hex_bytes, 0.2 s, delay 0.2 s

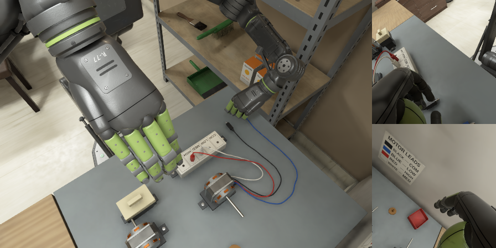R -61 297 177, 0 100 0, 69 0 -73, 96, tips 15 -12 123, 21 106 124, 4 106 125, -13 107 122, -28 104 102. L 163 701 504, -9 98 16, 88 1 47, 7, tips 18 -31 106, 18 -63 108, 6 -43 74, -10 -40 66, -21 -39 60. Base. Camera 754, -1 84 54, 100 2 0

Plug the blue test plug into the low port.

8097FD7FD80080080000080080080080080080080080080080080080080080080080C89D86F800800800EAE800800800800800800800800800800800800800800800800800800
